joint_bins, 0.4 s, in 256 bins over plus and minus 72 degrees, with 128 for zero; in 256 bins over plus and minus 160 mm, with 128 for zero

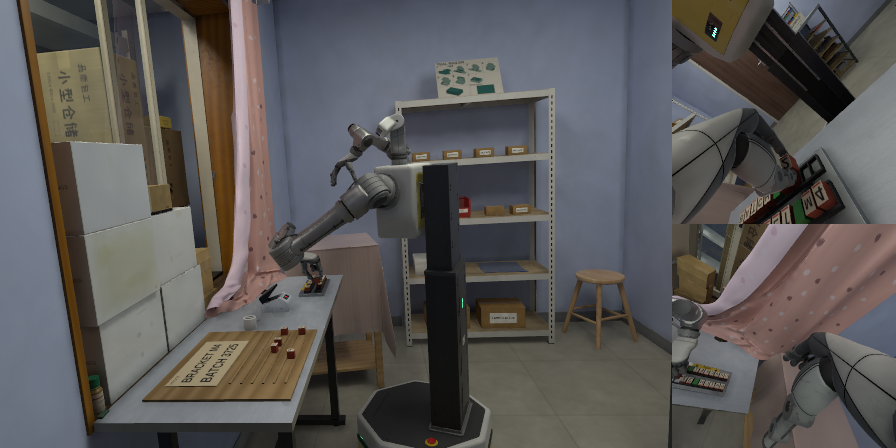R joints 87 90 -41 133 -84 93 -114, 407 -242 483, 0 0 -100, 100 0 0, 104, tips 9 -10 133, 25 112 135, 7 113 135, -11 113 131. L joints 49 30 -54 96 108 -90 -96, 462 12 75, -14 -28 -95, 92 31 -23, 8, tips 16 -33 134, 17 -66 135, 7 -48 68, -12 -47 60. Torso joints 732. Base. Camera -474 1725 598, 43 -89 -14, -90 -42 -7

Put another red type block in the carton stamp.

128 128 128 128 128 128 128 255 128 128 128 128 128 128 128 128 128 128 128 128 128 128 128 128 128 128 128 0 128 128 127 128 128 128 128 128 128 128 128 128 128 128 128 128
